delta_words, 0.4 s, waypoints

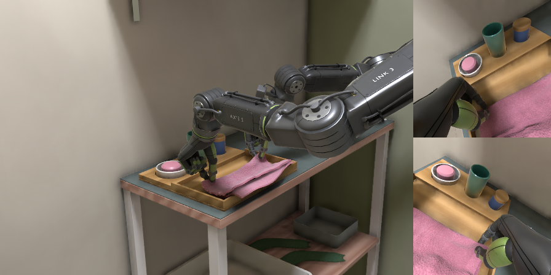R 125 500 1292, 3 96 -27, -73 21 65, 0, tips 16 41 123, 16 58 124, 6 45 63, -10 43 56, -22 42 51. L -12 501 1147, 28 96 -2, 72 -22 -65, 0, tips 16 -41 123, 16 -56 124, 6 -44 63, -10 -43 56, -22 -42 51. Base. Camera 544, -1 33 95, 100 4 0

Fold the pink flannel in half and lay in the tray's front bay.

R left 32 down 12 away 28 tipnear 2 tipright 2t501514494i502487495m500500500r500500500l501499501 L left 31 down 13 away 27 tipnear 1 tipright 1t501484493i503515494m500500500r500500500l500500500 B500500500
